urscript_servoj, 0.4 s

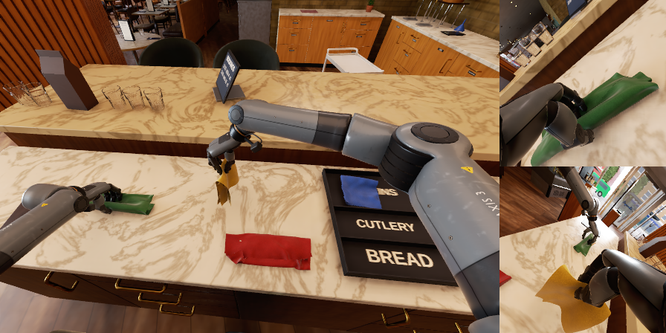R joints 85 25 -79 73 115 -53 -43, 566 140 170, -1 1 -100, -15 99 1, 0, tips 17 36 124, 24 51 125, 6 53 125, -13 48 121. L joints -13 67 -5 94 62 -36 5, 491 552 20, 3 1 -100, -100 -1 -3, 32, tips 17 -21 124, 26 -76 124, 6 -65 124, -14 -64 121. Torso joints 808. Base. Head 6 46. Camera 131 8 644, 69 7 -72, 10 -100 0
servoj([1.4841, 0.4292, -1.3823, 1.2824, 2.0043, -0.9182, -0.7548]) # right
rq_move(255) # right
set_thumb([0.017, 0.036, 0.124]) # right
set_index([0.024, 0.051, 0.125]) # right
set_middle([0.006, 0.053, 0.125]) # right
set_ring([-0.013, 0.048, 0.121]) # right
servoj([-0.2224, 1.1622, -0.0944, 1.6373, 1.0770, -0.6292, 0.0825]) # left
rq_move(169) # left
set_thumb([0.017, -0.021, 0.124]) # left
set_index([0.026, -0.076, 0.124]) # left
set_middle([0.006, -0.065, 0.124]) # left
set_ring([-0.014, -0.064, 0.121]) # left
set_torso([0.808])
set_base([0.000, 0.000, 0.0000])
set_head([0.0983, 0.7992])

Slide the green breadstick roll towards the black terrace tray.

servoj([1.4837, 0.4279, -1.3823, 1.2806, 2.0043, -0.9185, -0.7556]) # right
set_thumb([0.021, 0.067, 0.110]) # right
set_index([0.022, 0.032, 0.116]) # right
set_middle([0.006, 0.042, 0.119]) # right
set_ring([-0.012, 0.048, 0.121]) # right
servoj([-0.2207, 1.1624, -0.0959, 1.6361, 1.0782, -0.6300, 0.0821]) # left
rq_move(227) # left
set_thumb([0.017, -0.028, 0.124]) # left
set_index([0.026, -0.069, 0.124]) # left
set_middle([0.006, -0.058, 0.125]) # left
set_ring([-0.013, -0.055, 0.121]) # left
set_base([0.000, 0.000, -0.0005])
